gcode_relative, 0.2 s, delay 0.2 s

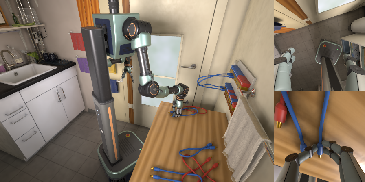R 330 -352 796, -11 4 -99, -38 -92 1, 9, tips 0 -12 143, 12 14 145, -12 15 146. L 272 255 893, 0 0 -100, 25 -97 0, 126, tips 0 75 145, 12 -74 147, -12 -74 147. Base. Camera -400 -880 1523, 49 71 -51, 82 -58 -2

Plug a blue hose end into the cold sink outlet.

T1 G91 G1 X2.8 Y-1.7 Z18.4 A0.0 B0.0 C0.0 S0.0
T1 M100 (thumb) 0.0 -5.1 5.9
T1 M100 (index) 0.0 4.0 3.6
T1 M100 (middle) 0.0 5.7 3.8
T2 G91 G1 X0.3 Y-0.1 Z-0.1
